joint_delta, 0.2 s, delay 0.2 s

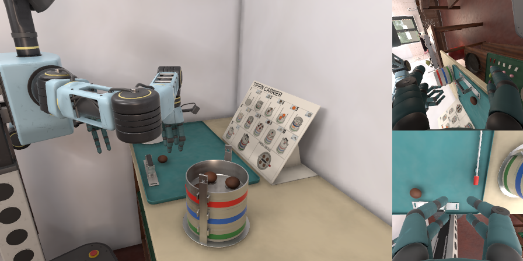R joints 84 79 -82 130 -89 94 -20, 364 -285 144, -1 -1 -100, -32 -95 2, 32, tips 19 -24 131, 19 24 131, -19 24 131, -19 -24 131. L joints -25 7 -10 141 69 -100 -78, 218 5 107, -20 -88 -42, 27 36 -89, 112, tips 19 66 131, 19 -66 131, -19 -66 131, -19 66 131. Torso joints 637. Base. Camera -61 -971 523, 56 74 -38, 79 -61 -1

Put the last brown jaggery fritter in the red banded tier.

R457275468485359474707501i500500500m500500500r500500500 L499500500500501500499500m500500500
